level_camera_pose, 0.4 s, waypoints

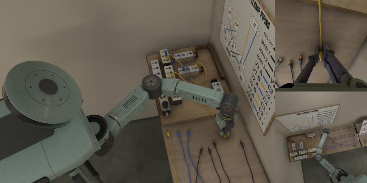R 282 1307 686, 1 100 -5, 95 0 31, 11. Base. Camera 1326, -10 80 60, 99 12 0
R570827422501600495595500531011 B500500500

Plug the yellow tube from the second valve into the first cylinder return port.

R568795440500599512600500506000
